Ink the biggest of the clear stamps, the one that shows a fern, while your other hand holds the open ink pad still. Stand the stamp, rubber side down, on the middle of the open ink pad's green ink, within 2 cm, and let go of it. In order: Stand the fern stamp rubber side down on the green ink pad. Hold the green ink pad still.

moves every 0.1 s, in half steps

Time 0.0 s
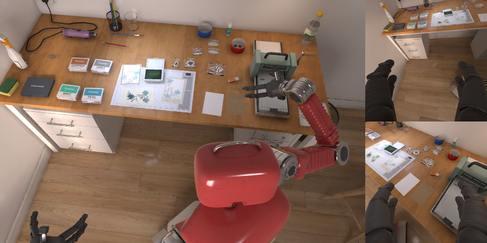C560 R585729435463567564585496553126t518426647i518574647m482574647r482426647e653747361 L403718289489563577598519498126t518574647i518426647m482426647r482574647e433744197

R500498500 L500498500
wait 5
R500496498
hold
hold
R500498502
R496500509499498504500t500504500i500496500m500496500r500504500 L500498506503504495500
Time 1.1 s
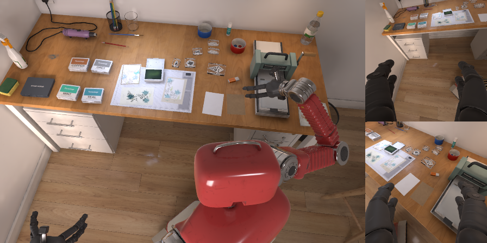C560 R585729434463567564585496553126t518426647i518574647m482574647r482426647e653747362 L403718289489563577598519498126t518574647i518426647m482426647r482574647e433744197

R487504519498496510500t500507500i500493500m500493500r500507500 L499498514509506490500
R478510532497494514500t500510500i500491500m500491500r500509500 L496500526514510487500
R471512540498494518500t500506500i500498500m500498500r500502500 L494500533516514484500
R466512547497492520500t500503501i500494502m500494502r500506502 L492500541518516478500
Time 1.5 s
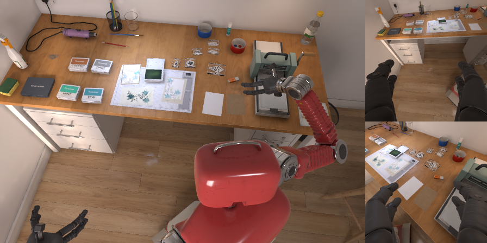C560 R581731440455565562583504556113t518436647i518565647m482565647r482435647e652747363 L403718294501557582599510492126t518574647i518426647m482426647r482574647e432744198

R462512552497490522500t500496500i500500499m500500499r500500499 L490498549520516476500
R459514558496486524500t500499499i500497499m500497499r500503499 L489498559520516476500
R458516562497486522500t500503499 L491498570521518474500
R458514562497484520500t500505500i500498500m500498500r500502500 L491498584523518475500
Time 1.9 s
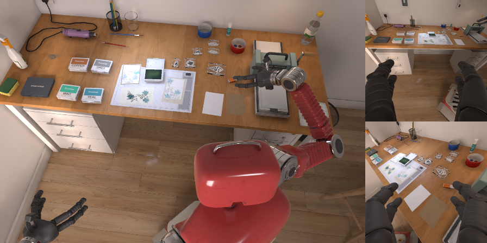C560 R572734452440559555576519562111t518436647i518562647m482562647r482438647e650747369 L401718307520543588598494481126t518574647i518426647m482426647r482574647e427742201

R458514560500484516500t500504501i500494501m500494501r500506501 L494502591522516477500e461468525
R463514557500484515500t500499500i500499500m500499500r500501500 L498504592519514480500e459462525
R469516550501484511500t500501500i500498500m500498500r500502500 L503506585515510483500e459450523
R470516546502484507500t500500499i500502499m500502499r500498499 L506508582512508484500e461452525
